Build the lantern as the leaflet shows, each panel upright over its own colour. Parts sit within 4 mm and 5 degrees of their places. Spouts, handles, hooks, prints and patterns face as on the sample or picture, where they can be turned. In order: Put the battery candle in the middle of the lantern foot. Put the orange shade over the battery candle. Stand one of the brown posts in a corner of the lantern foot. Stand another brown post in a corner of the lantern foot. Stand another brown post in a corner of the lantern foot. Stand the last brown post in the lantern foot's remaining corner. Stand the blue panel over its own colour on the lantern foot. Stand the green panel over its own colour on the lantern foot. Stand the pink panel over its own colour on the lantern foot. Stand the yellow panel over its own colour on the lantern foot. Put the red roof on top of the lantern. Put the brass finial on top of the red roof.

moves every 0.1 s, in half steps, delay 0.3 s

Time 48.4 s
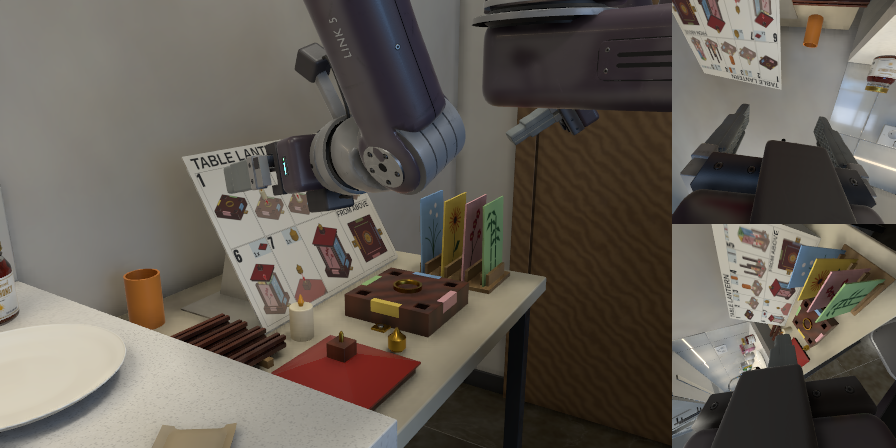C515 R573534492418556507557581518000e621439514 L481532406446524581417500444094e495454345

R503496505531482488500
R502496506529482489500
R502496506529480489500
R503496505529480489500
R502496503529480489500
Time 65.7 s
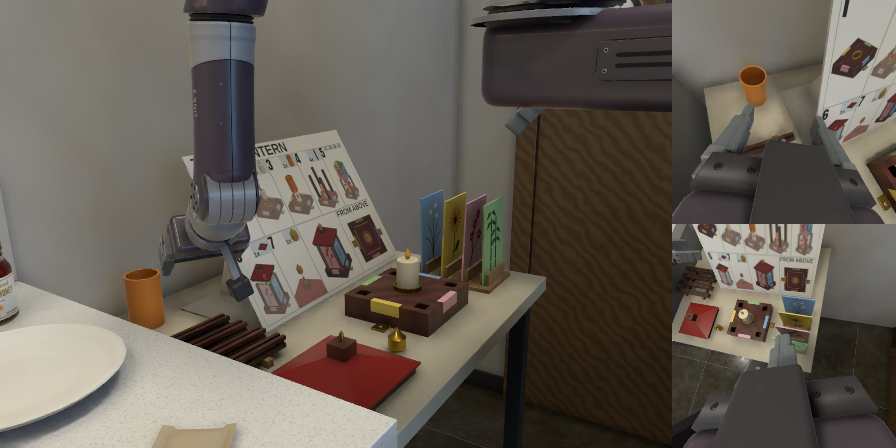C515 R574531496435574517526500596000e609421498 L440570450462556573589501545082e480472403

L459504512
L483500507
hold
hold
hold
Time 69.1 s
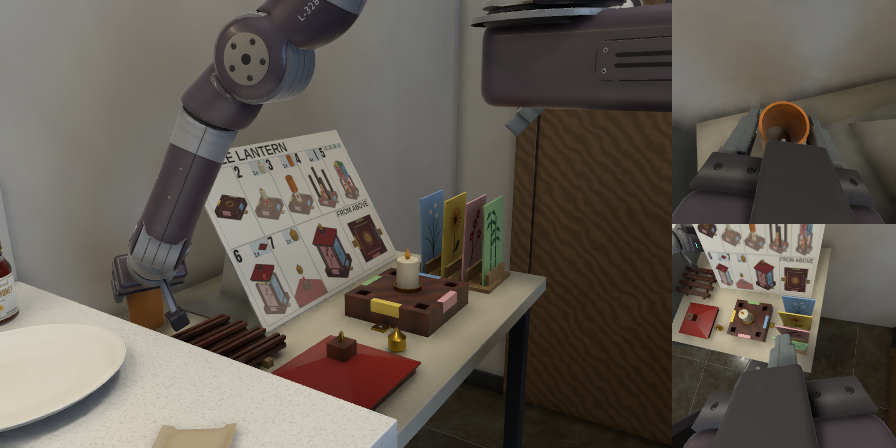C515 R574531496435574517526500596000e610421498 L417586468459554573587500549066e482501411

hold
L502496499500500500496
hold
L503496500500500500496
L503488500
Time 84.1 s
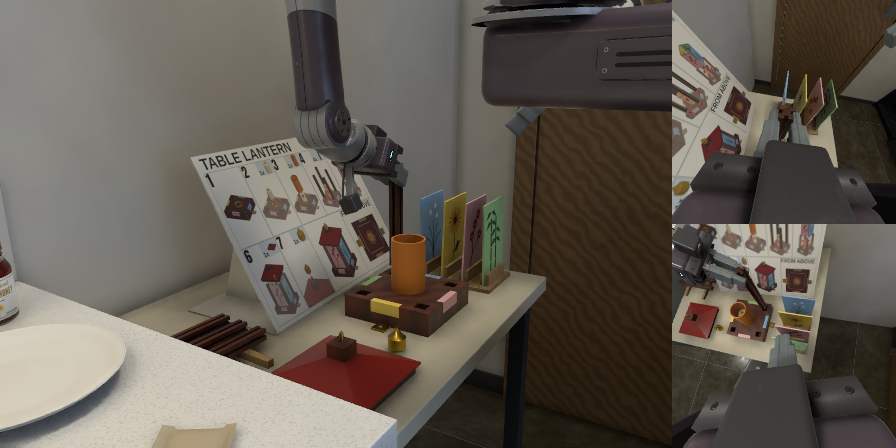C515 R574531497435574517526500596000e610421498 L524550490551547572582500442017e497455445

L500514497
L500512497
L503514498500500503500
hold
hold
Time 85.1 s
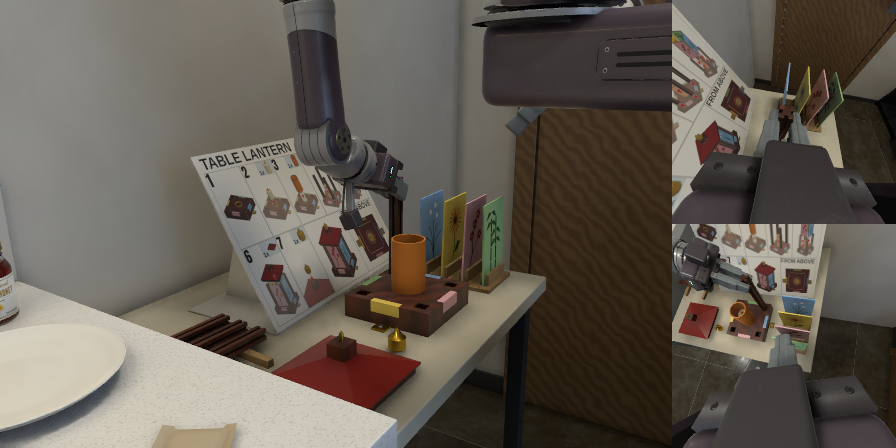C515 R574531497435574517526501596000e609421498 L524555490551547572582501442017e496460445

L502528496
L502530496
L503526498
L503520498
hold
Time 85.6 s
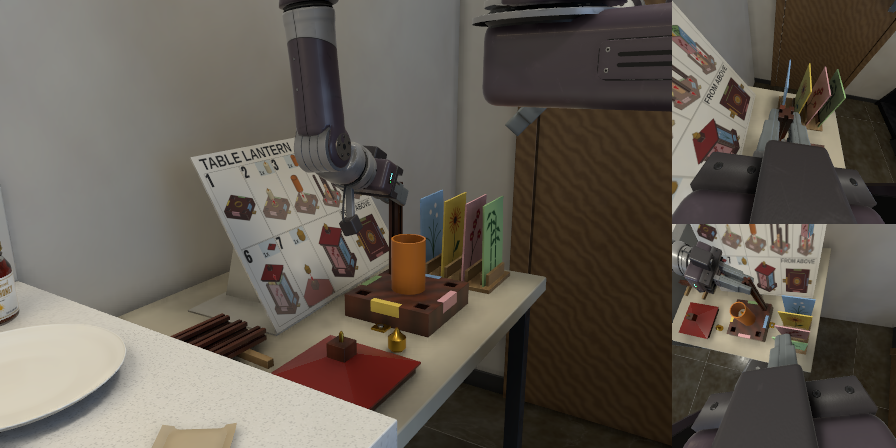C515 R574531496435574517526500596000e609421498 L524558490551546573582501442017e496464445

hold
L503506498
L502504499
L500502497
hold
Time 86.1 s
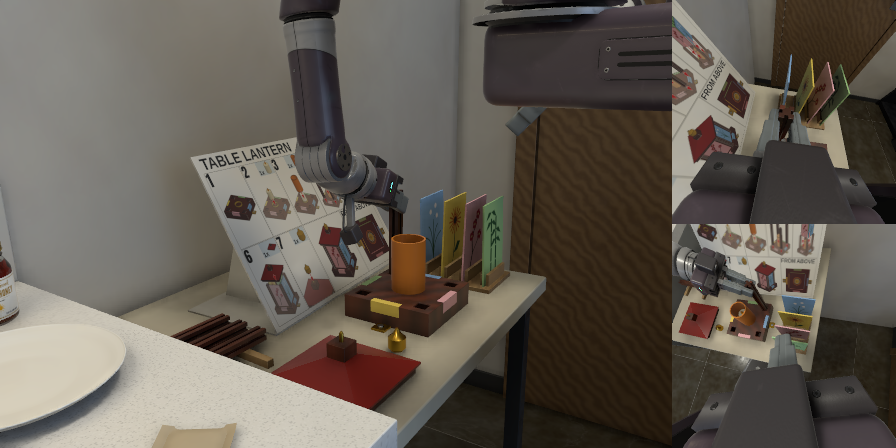C515 R574531496435574517526500596000e609421498 L524560490551546573582501442017e496466446

R500498497 L502502496
hold
L502502496498500501516
hold
hold
hold
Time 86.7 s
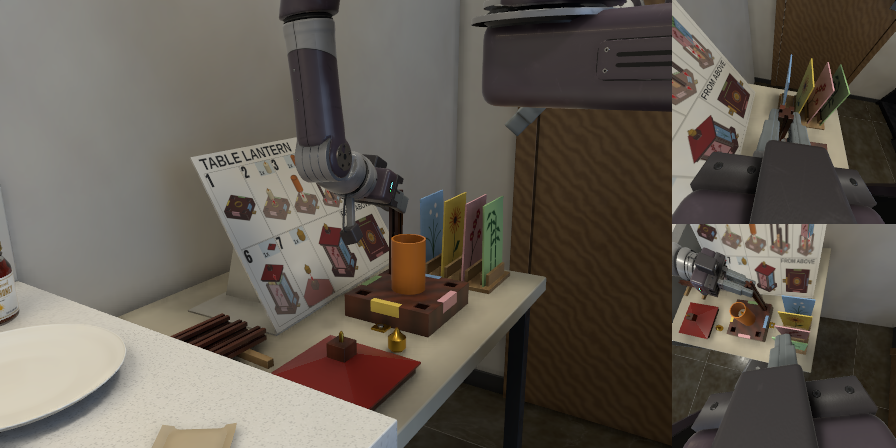C515 R574531496435574517526500596000e609421498 L524560490551546573582501442019e496465446

hold
L498492494
L495482489
L488466484
L484456477500500500494
L479456471497502502500
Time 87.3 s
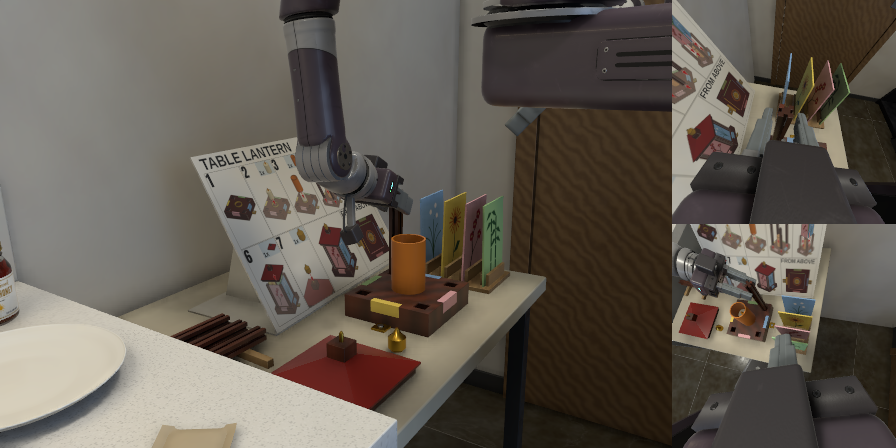C515 R574531497435574517526501596000e609421498 L524560489551547572582501442033e495464445

L475468468493502507500
L470488468488502514500
L465510468481502518500
L463524468476502525500
L460530467472502527500
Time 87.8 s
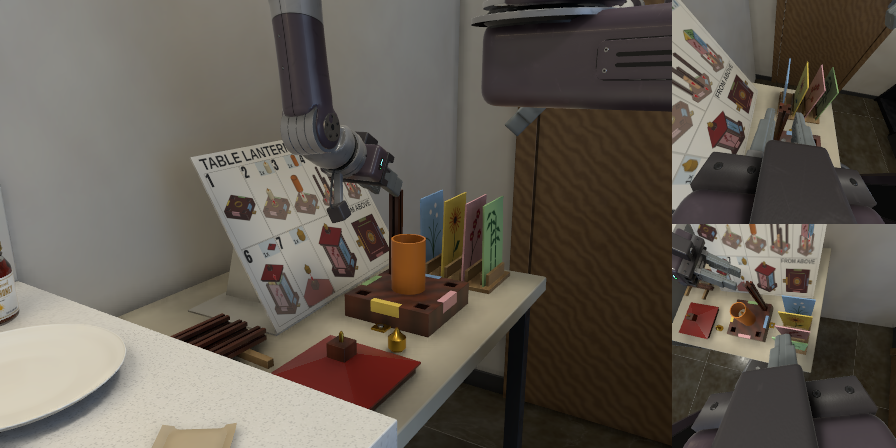C515 R574531496435574517526501596000e609421498 L518551482549552570581502442027e491452439

L459532466472502527500
L457530464472502527500
L457530464472502527500
L457530464470500526500
L457530464470500526500
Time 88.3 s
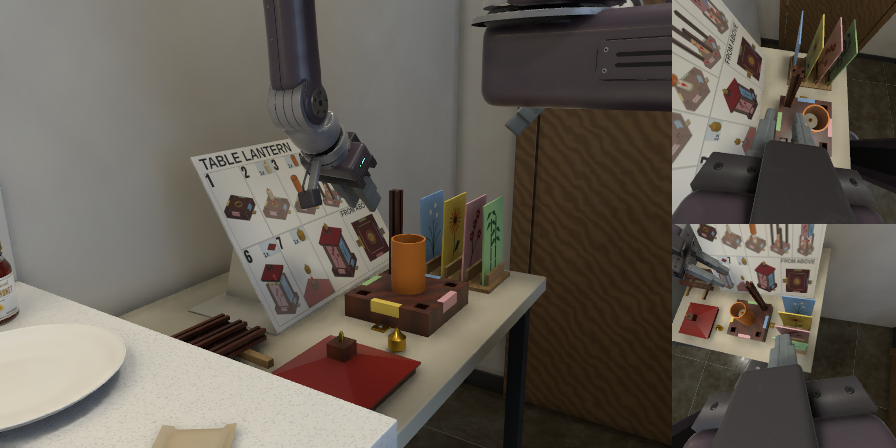C515 R574531497435574517526500596000e609421498 L507557474536575555580506440027e492445437

L456528462470500526500
L456528462470500526500
L456528462470500526500
L456528462468500525500
L456526462467498523500
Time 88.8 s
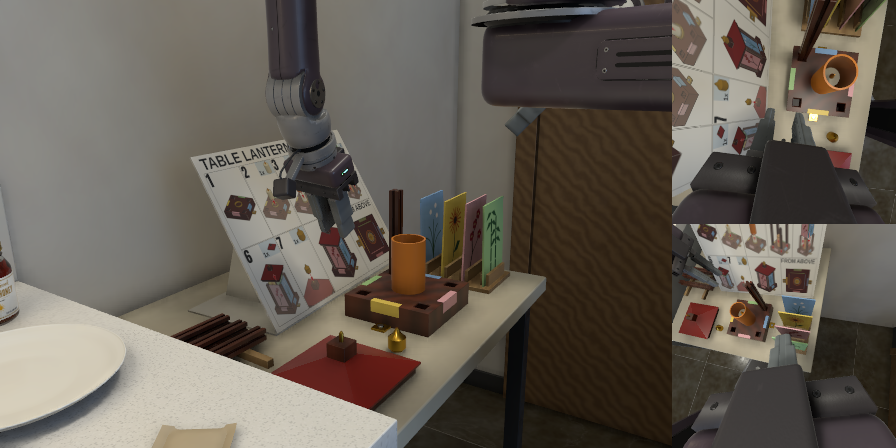C515 R574531496435574517526500596000e609421498 L496565464516593533578508438027e494444438

L456524462467498523500
L456524462469498522500
L458524461469498522500
L456522462467498523500
L457522464467498523500
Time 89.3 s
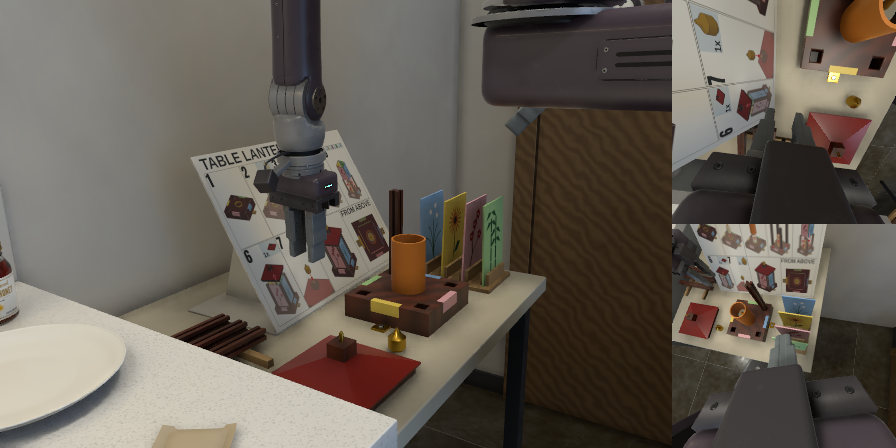C515 R574531496435574517526500596000e609421498 L484572454496600505577507437027e496448442

L457522464466498521500
L460520464468496520500
L464518467471496518500
L474514474478496513500
L484508484484498509500
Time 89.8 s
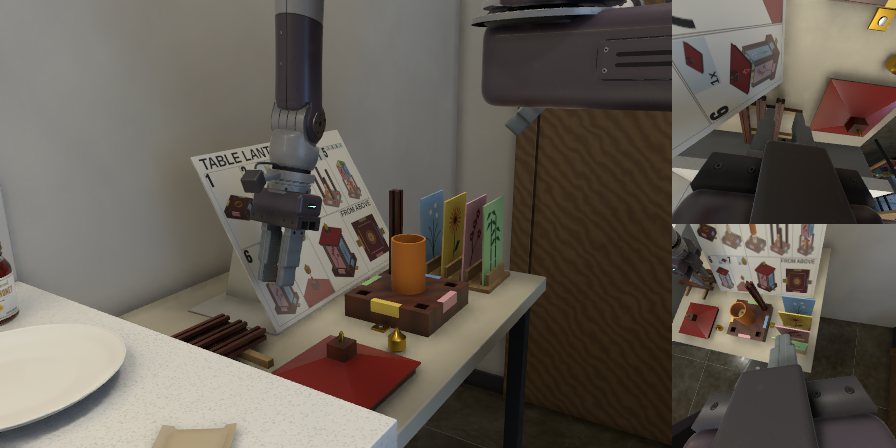C515 R574531496435574517526500596000e609421498 L472579444478595476578502437027e497459446

L493502493
hold
hold
L502500499
hold
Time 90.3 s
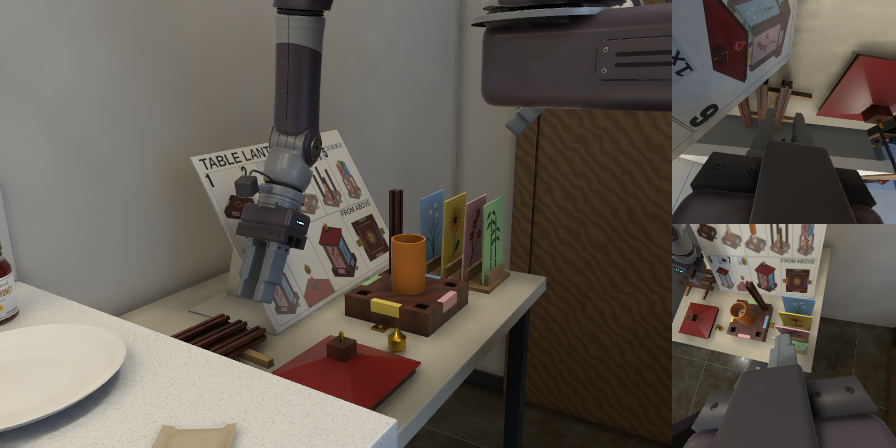C515 R574531496435574517526500596000e609421498 L467581440471588462579499439027e497465447

hold
L499512496
L497528492
L494544492502498499500
L493552490503498500500
L495548489
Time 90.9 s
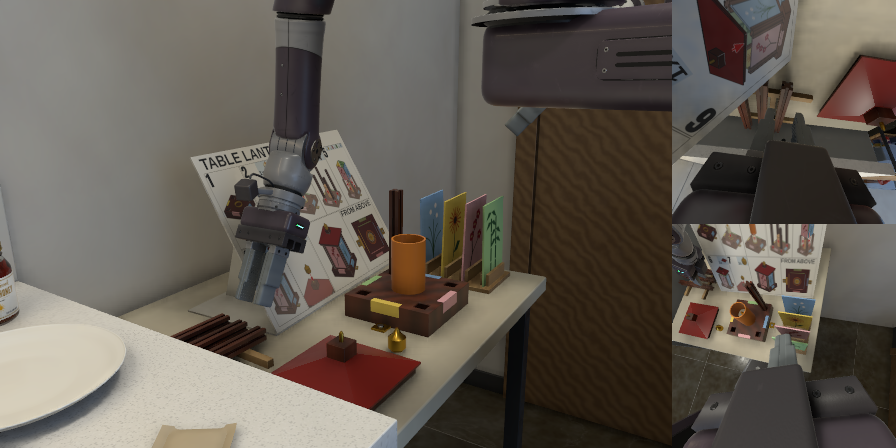C515 R574531496435574517526500596000e609421498 L467584439471588462579500439027e496468447

L496536491
L497522495
L499514496
L500508497
hold
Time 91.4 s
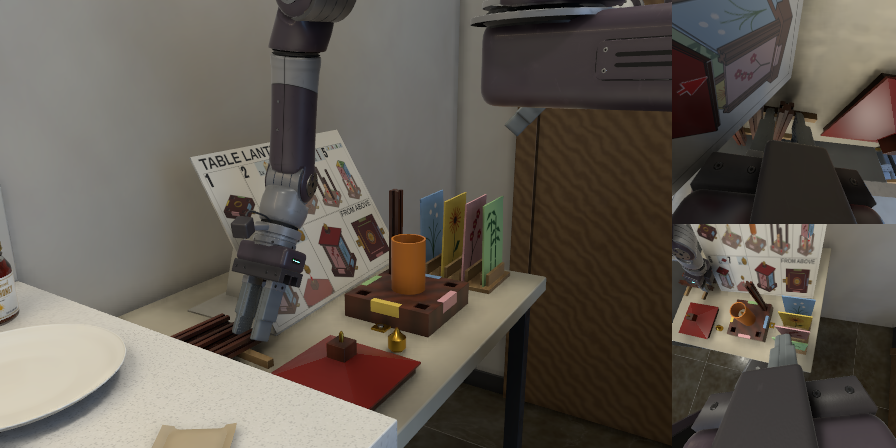C515 R574531496435574517526500596000e609421498 L465595437471588463580500440027e495479445

hold
L500500497499500498473
hold
hold
hold
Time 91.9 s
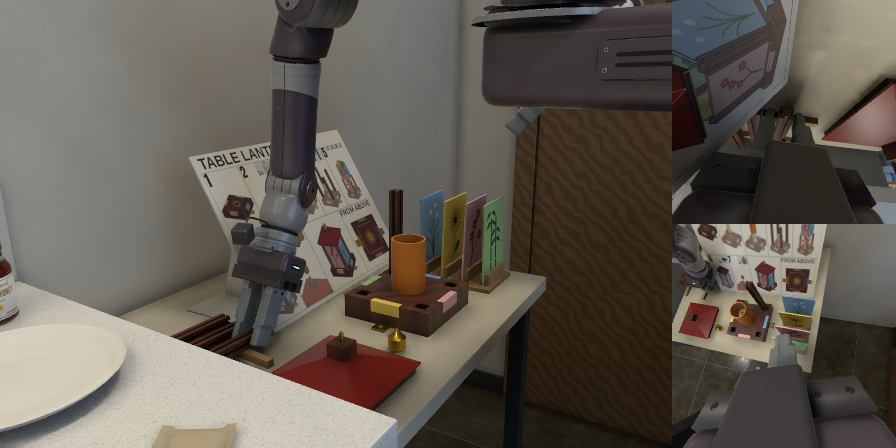C515 R574531496435574517526500596000e609421498 L465596437472588463580500440019e495480445

L500498497
L500490497
L502478499
L507460500502500499500
L516446501505502497500
L533442506512504489500
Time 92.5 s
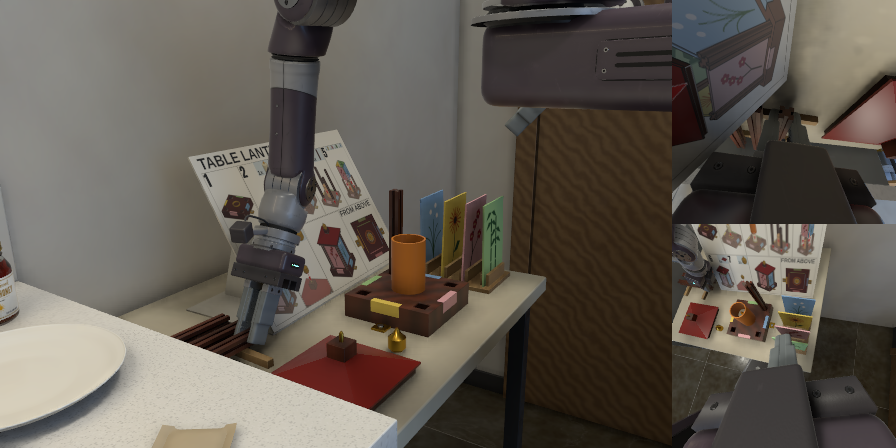C515 R574531497435574517526500596000e609421498 L465595437472588463580500440017e495478445

L553442509519504482500
L566444510523506477500
L572444513526506474500
L577446512528506470500
L577446512528506470500
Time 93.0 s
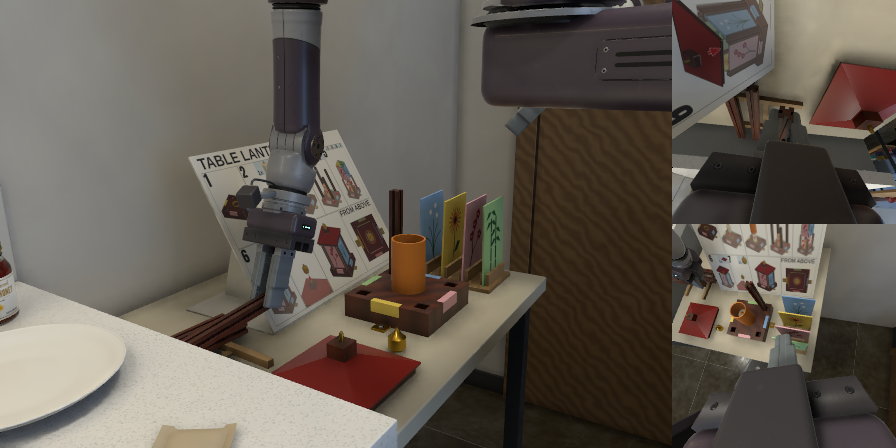C515 R574531496435574517526501596000e609421498 L475580440480595476577500436017e496458444

L580444512529504472500
L580444512529502472500
L580446512529502472500
L581446514529502472500
L584450519529500472500
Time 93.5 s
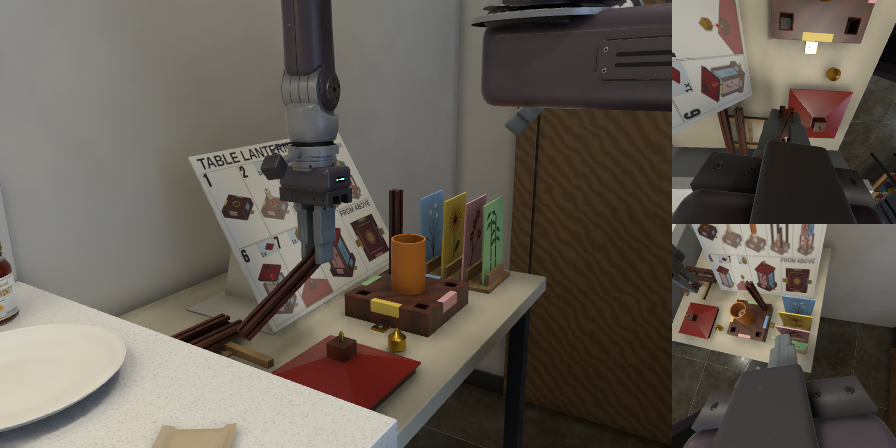C515 R574531496435574517526501596000e609421498 L494566444503600501574498432017e497440438

L585456523529500472500
L584458526530498474500
L584460529530498474500
L582460530530496474500
L584460532530496474500
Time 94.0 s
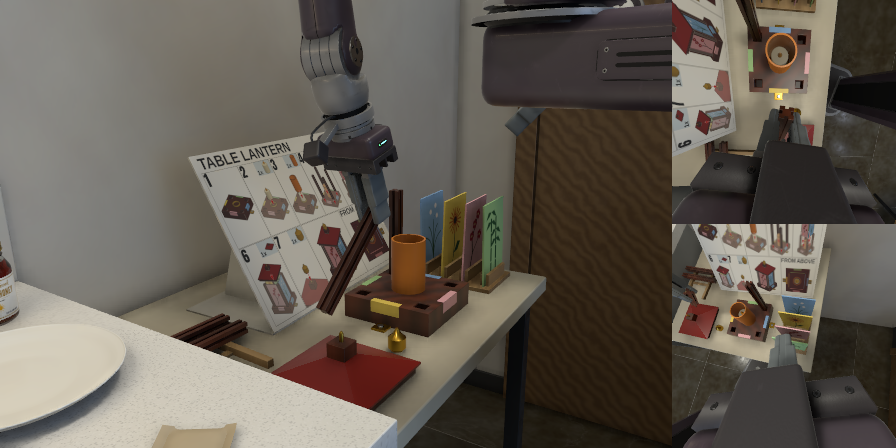C515 R574531496435574517526500596000e609421498 L516553450526593527573499432017e500431435

L583462537530494474500
L580470541530492474500
L571480545532490475500
L556490548532490475500
L534510552530490476500
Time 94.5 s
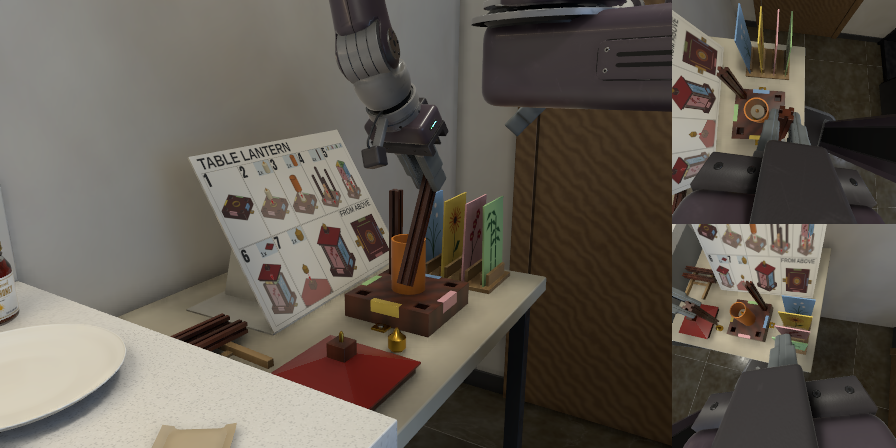C515 R574531496435574517526500596000e609421498 L538544460544574551576500435017e505434439

L514528551527490479500
L502530538520490483500
L497522524513492491500
L498510511508496497500
hold
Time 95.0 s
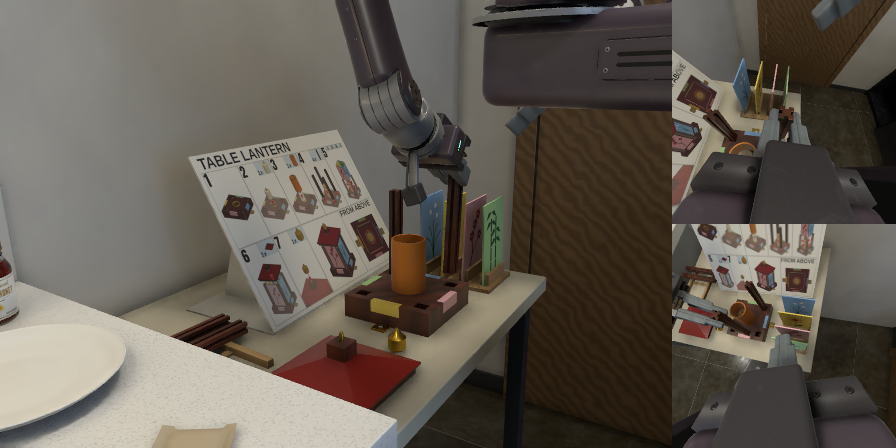C515 R574531497435574517526501596000e609421498 L546547473551550570581499441017e505453446

hold
hold
hold
hold
hold
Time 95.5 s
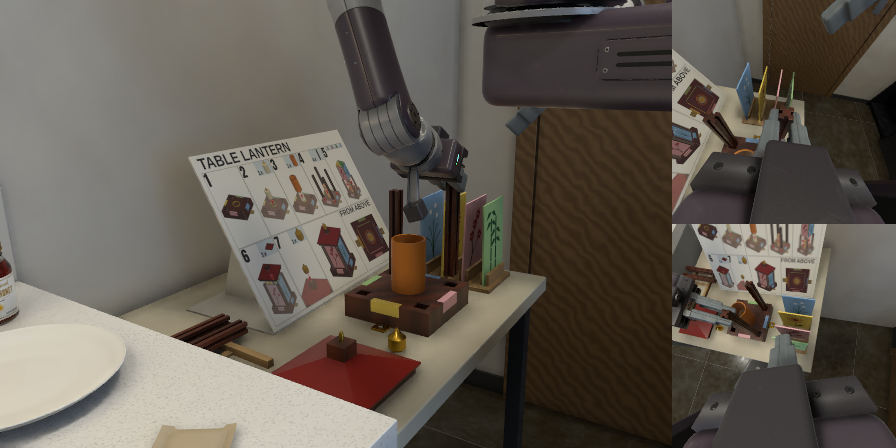C515 R574531497435574517526501596000e609421498 L546549475551547572582500443017e505456447

L500500497
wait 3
L499504498500500497500
L500510500500502497500
L502514499500502497500
L500516497
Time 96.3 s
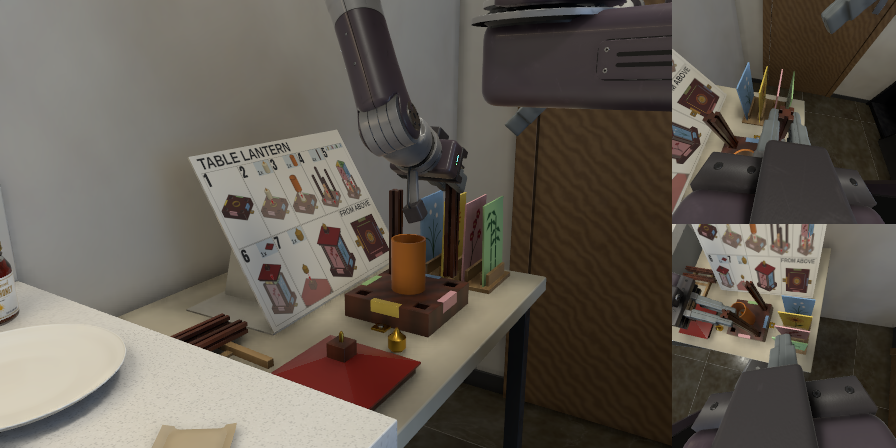C515 R574531497435574517526501596000e609421498 L546549475551547572582500443017e505457447

L500518497
L500520497
L500524497
L502536496
L503540498
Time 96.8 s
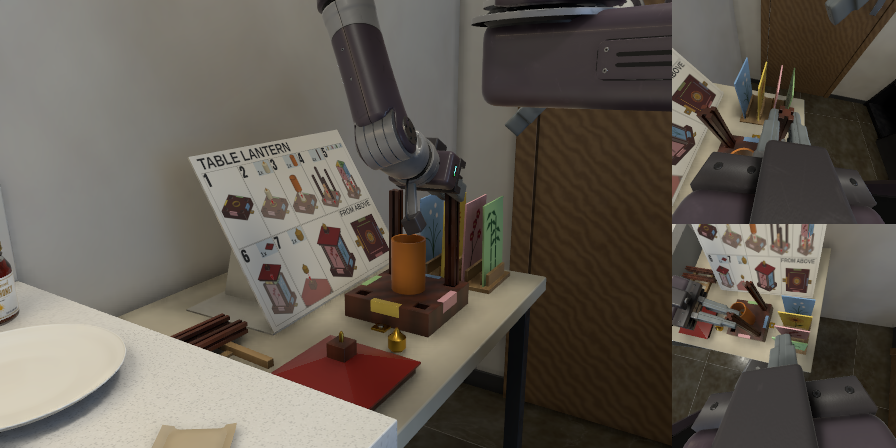C515 R574531497435574517526500596000e609421498 L545553475552545572581499442017e504462447

L502532496
L502524496
L502518496
hold
hold
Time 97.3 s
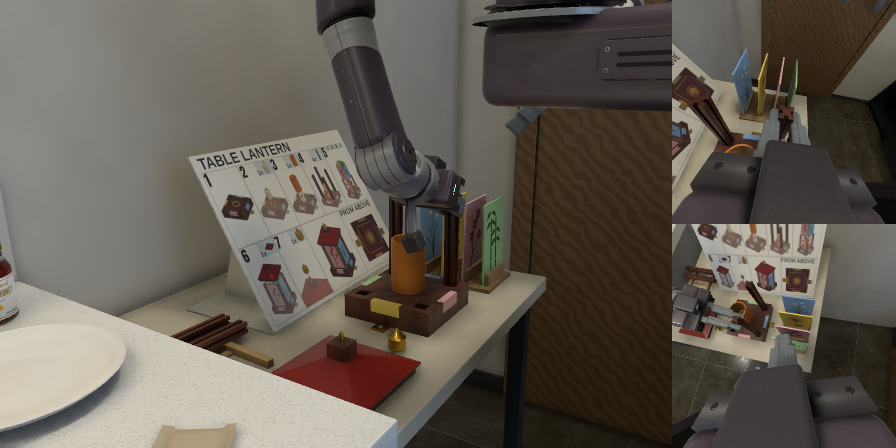C515 R574532497435574517526501596000e609421498 L545560475552544573581499442017e504469447

L503506498
L502502499
hold
hold
hold
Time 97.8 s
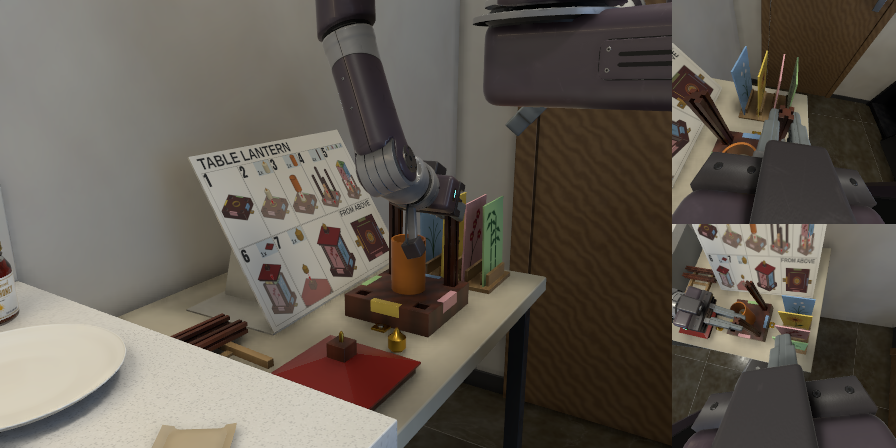C515 R574531496435574517526500596000e609421498 L545560475552545573581500442017e504469447

L502502496498500501516
hold
hold
hold
L499498496
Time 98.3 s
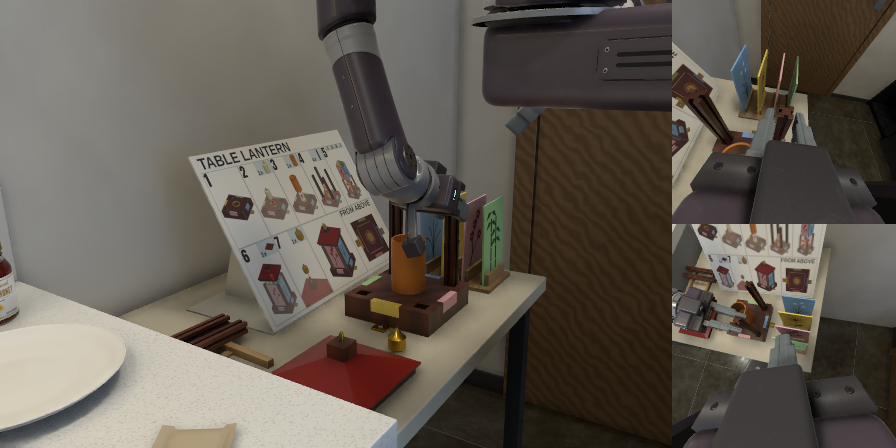C515 R574531497435574517526500596000e609421498 L546561475552545572581499442033e504469447

L497490492
L495482489
L490468483
L484456477500500500494
L474456474497500502500
L465466471493500505500
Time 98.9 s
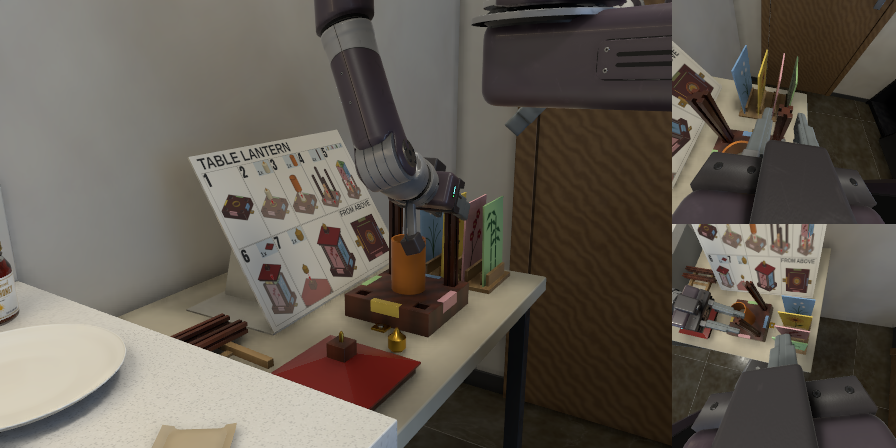C515 R574531497435574517526501596000e609421498 L545558473552546572581499442033e502465445

L452490473486500512500
L440514474478500518500
L430526474473500521500
L424532473473500524500
L424534473471500525500
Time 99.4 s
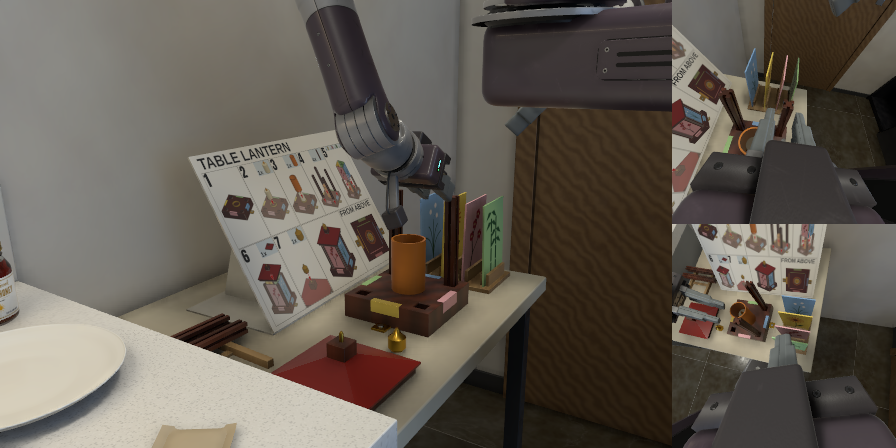C515 R574531496435574517526501596000e609421498 L535551466548555569582500443027e494453436

L423534474470500526500
L420534473470500526500
L422532472468500525500
L422532472470500526500
L423532471470498526500
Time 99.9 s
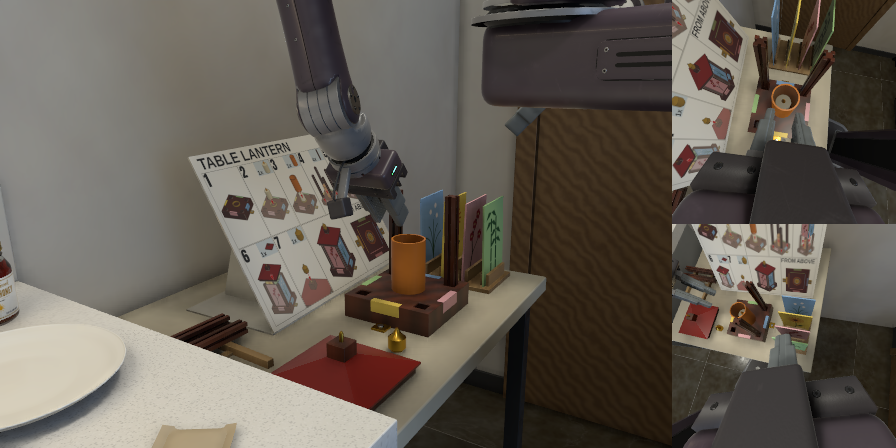C515 R574531496435574517526500596000e609421498 L514560459533579552582503443027e491446432

L423530471470498526500
L420530470468500525500
L418530470468500525500
L420528470470500526500
L420528470470500526500
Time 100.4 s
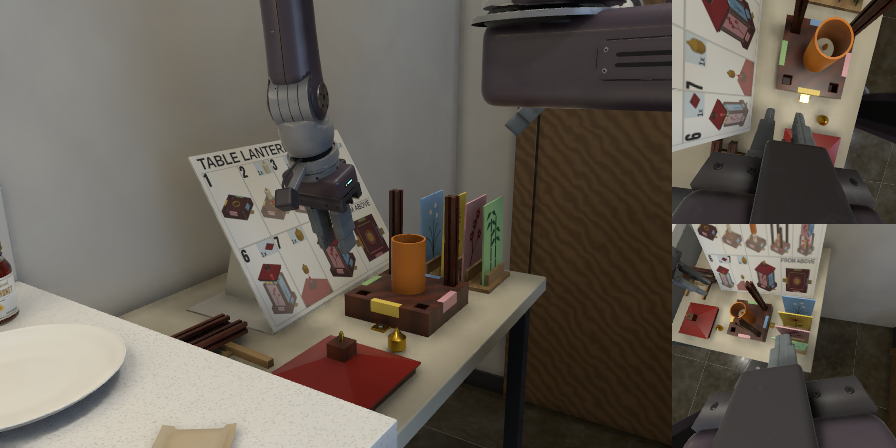C515 R574531496435574517526500596000e609421498 L494568451514595528581505442027e490446432

L422526472468500525500
L420526473468500525500
L420526473470500526500
L422524472470500526500
L429520476472500522500
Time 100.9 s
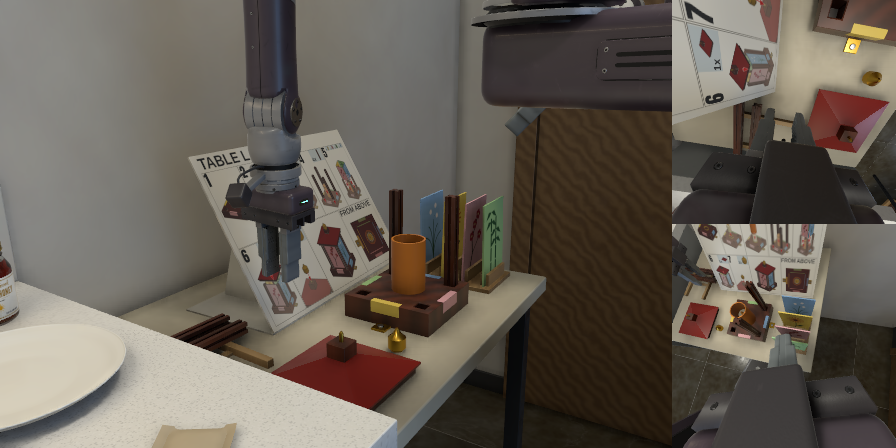C515 R574531496435574517526500596000e609421498 L473576443493600501580506441027e487452435

L448514482480500517500
L468508489486500512500
L484502494493500507500
L496500498
hold
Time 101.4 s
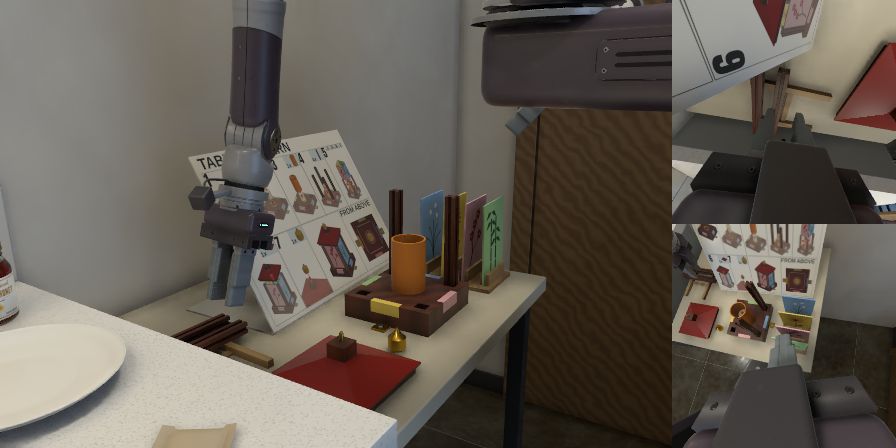C515 R574531496435574517526500596000e609421498 L455581437476595478579506439027e487462437

hold
hold
hold
L499512498
L496528498
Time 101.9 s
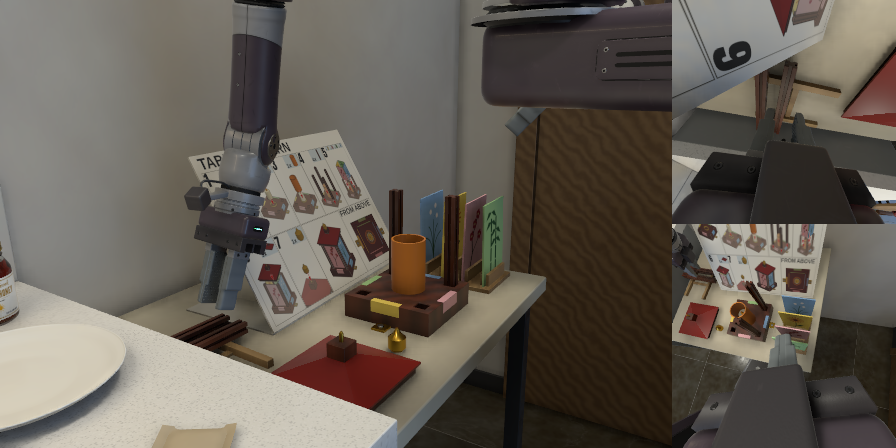C515 R574531496435574517526500596000e609421498 L454582437474594476579507439027e487463437

L492544496
L489550495501500502500
L492546496
L495536496
L498524497
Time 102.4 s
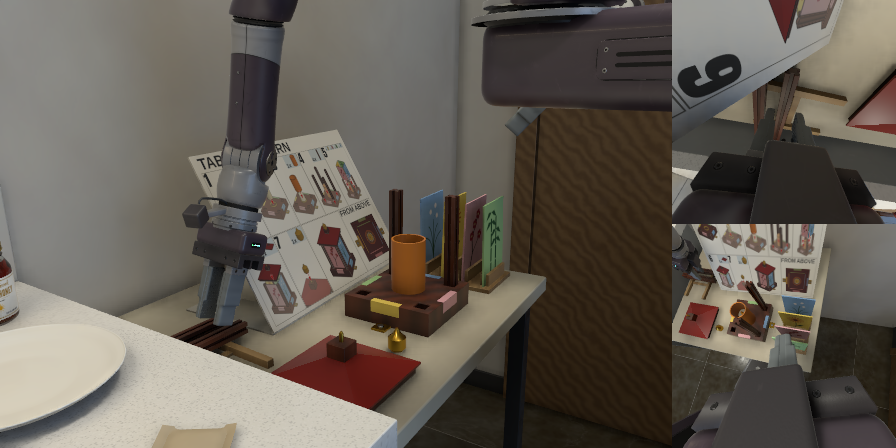C515 R574531496435574517526500596000e609421498 L452590436474594476579507440027e486472436

L499514498
hold
L502500499
hold
hold
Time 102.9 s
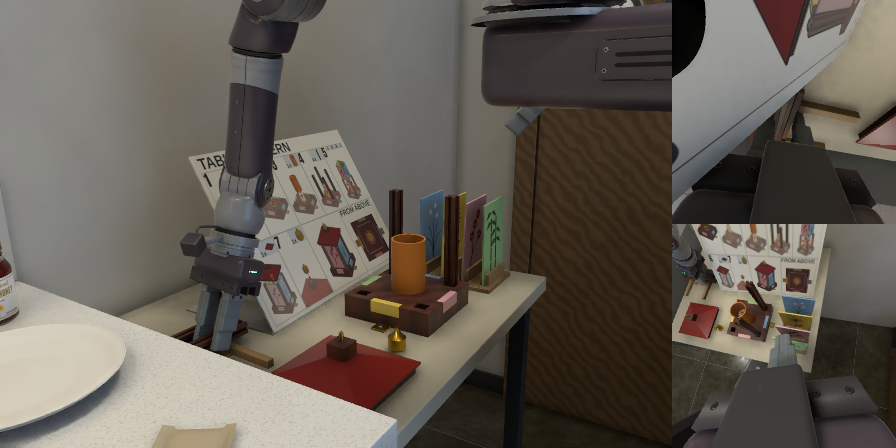C515 R574531496435574517526500596000e609421498 L451597436474593476579507440027e486478435

hold
L502498499500500500473
hold
hold
hold
L502494499
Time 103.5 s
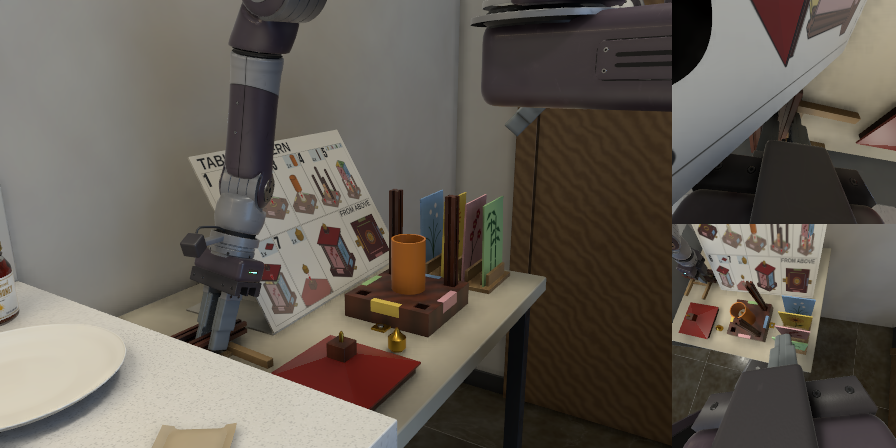C515 R574531496435574517526500596000e609421498 L451597436474594476579507440017e486478435

L502486499
L503470500502500499500
L507456503506500498500
L514450512511502495500
L526454523519506492500
L534458535528506488500
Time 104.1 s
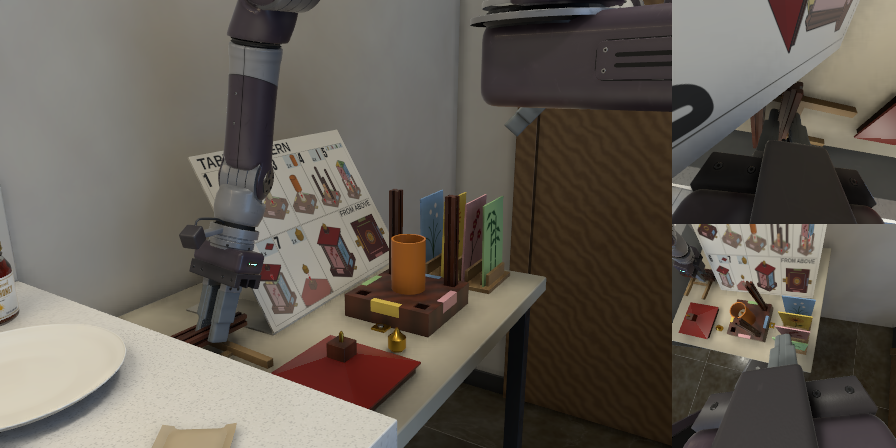C515 R574531496435574517526500596000e609421498 L451591437474594479579508440017e485472435

L542464539532506483500
L545466539533506481500
L546464541533506481500
L546466541534504479500
L547466543533504477500
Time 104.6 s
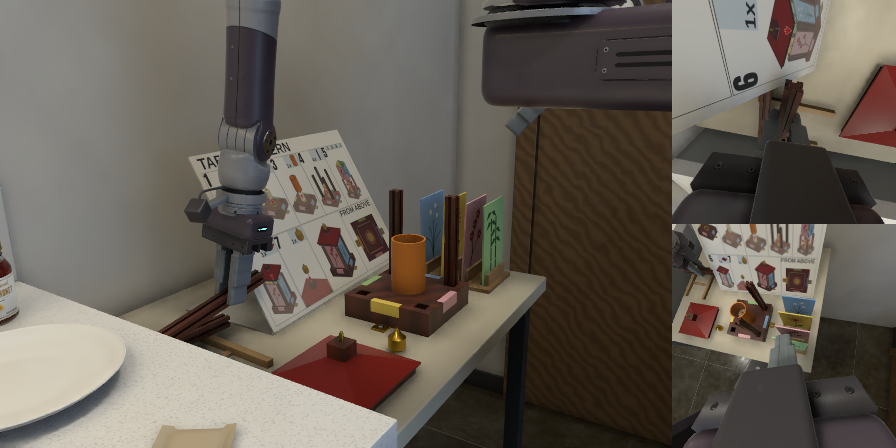C515 R574531496435574517526500596000e609421498 L460581446484599503577514438017e485458433

L549466541533504477500
L549464539532504475500
L551466538532504475500
L555468537530504474500
L555472537530502474500
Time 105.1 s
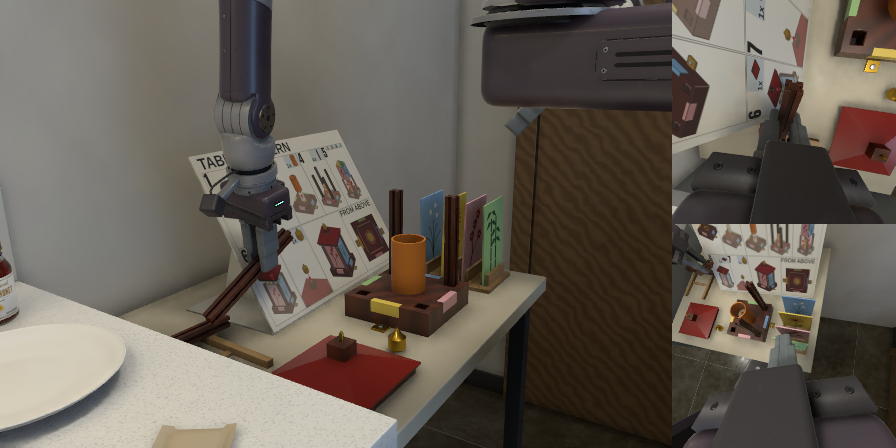C515 R574531496435574517526500596000e609421498 L472572457504595531577517439017e483450430

L555472537532502473500
L556472534529502472500
L557470536529502472500
L558470530529502472500
L561470523528500470500
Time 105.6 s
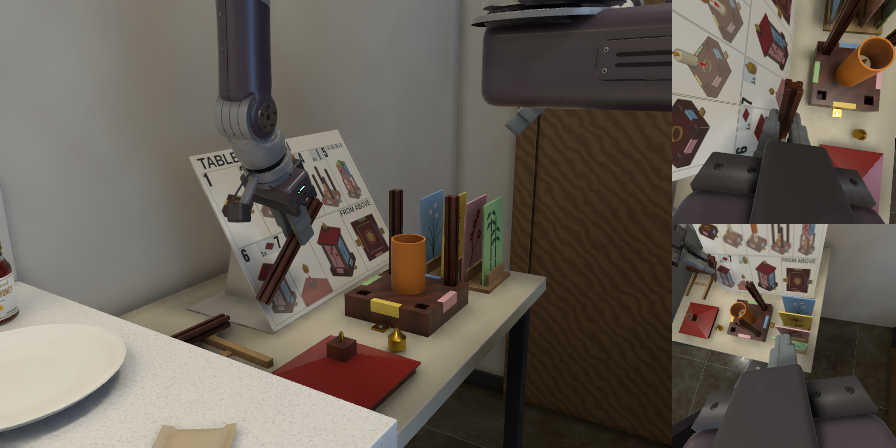C515 R574531496435574517526500596000e609421498 L486564467526580554579514441017e482451428

L560472516528500470500
L559476510528500470500
L552486498525502470500
L546496482524500471500
L534502476520500476500
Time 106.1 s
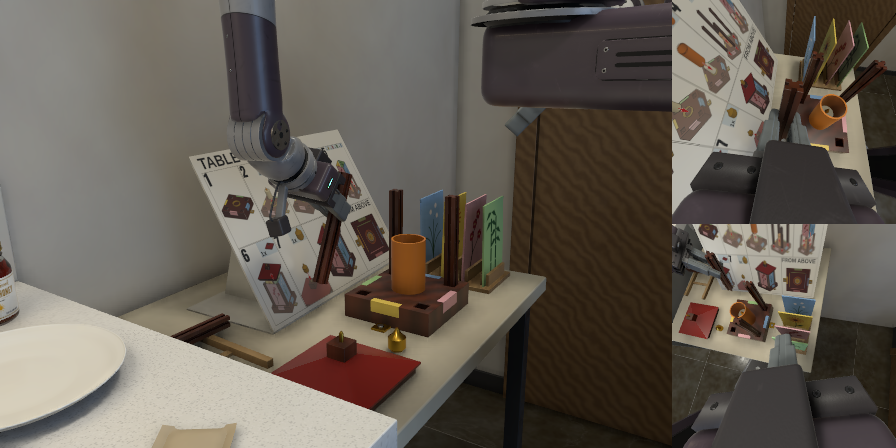C515 R574531496435574517526500596000e609421498 L501557473544555571582507443017e481458428

L521504481515500482500
L512504486508500490500
hold
hold
hold
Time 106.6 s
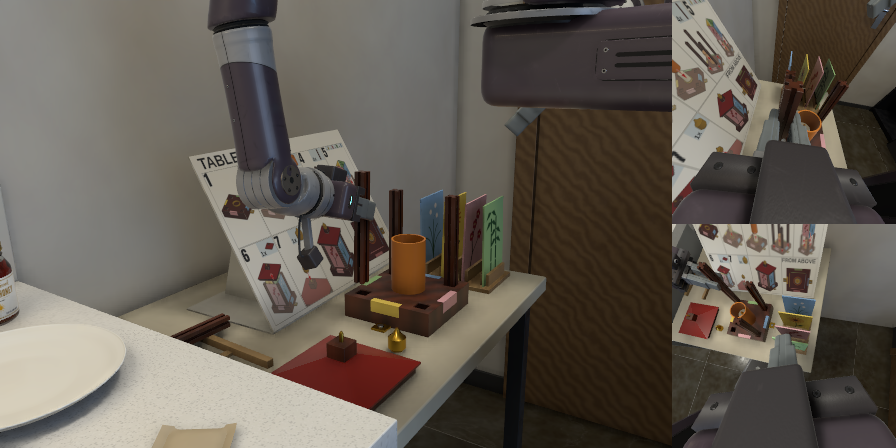C515 R574531496435574517526500596000e609421498 L509558469553535577582500443017e478470424

hold
L500504497502502499500
L500508497
L499514498502502499500
L499516498
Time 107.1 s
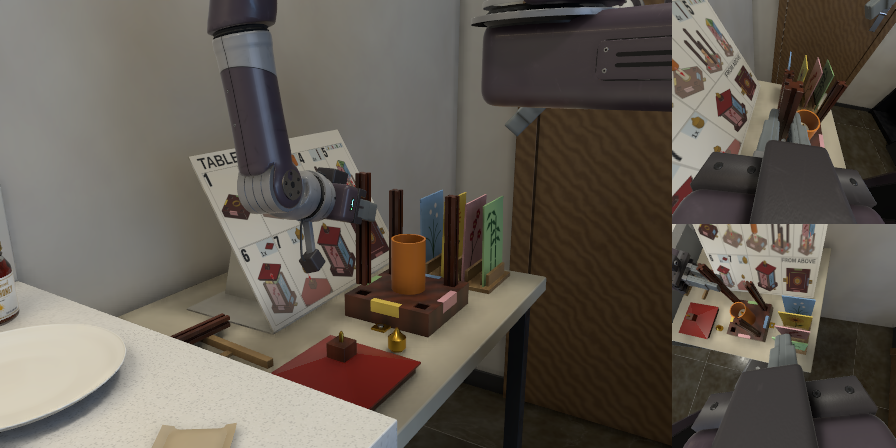C515 R574531496435574517526500596000e609421498 L509558469554534577582500442017e478471423

L502514499
L503512498
L502512499
L502512499
L502510499
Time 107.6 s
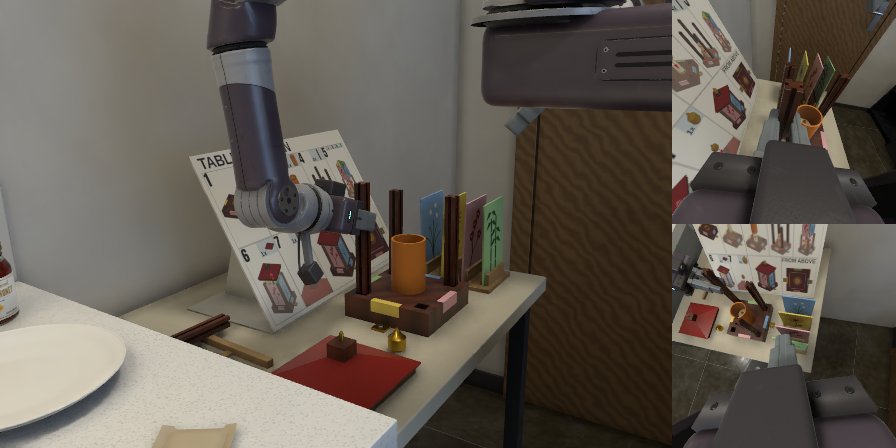C515 R574531496435574517526500596000e609421498 L509562469555533577581500442017e478475423

L502510499
hold
hold
hold
L502512499
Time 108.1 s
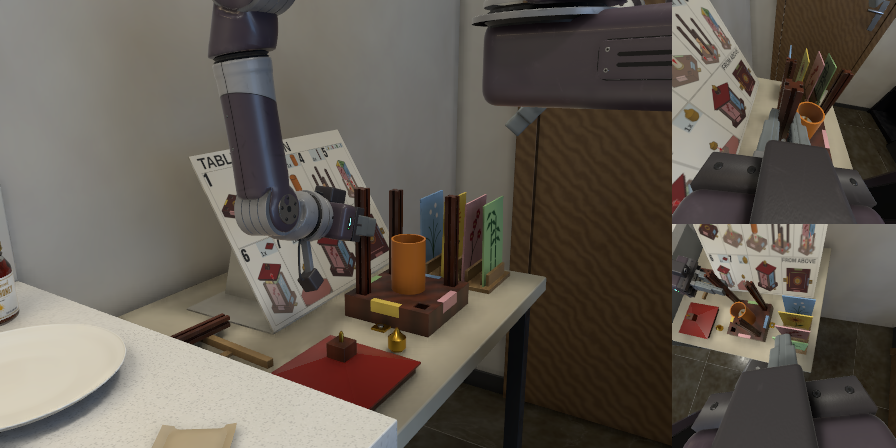C515 R574531496435574517526500596000e609421498 L509564469555532577581500442017e478478423

L502520499
L503528498
L503532498
L503526498
L503520500497500500500
hold
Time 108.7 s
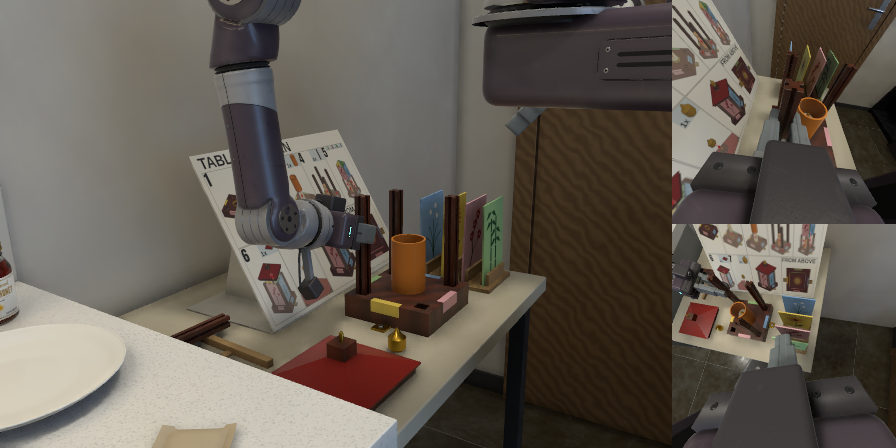C515 R574531496435574517526500596000e609421498 L509568468555532577581501442017e478482422

hold
L503506498
L503504498
hold
hold
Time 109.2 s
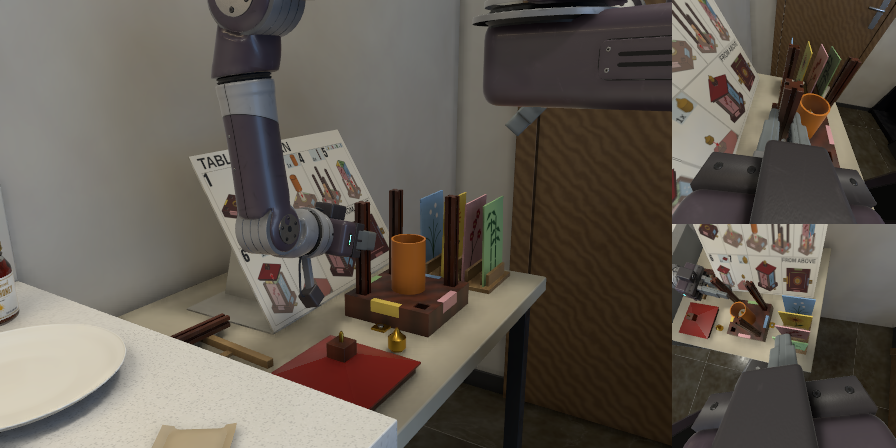C515 R574531496435574517526500596000e609421498 L509570468555532577581500442017e479483422

hold
L503504498497500500516
hold
L502500499498500501500
hold
L500494497
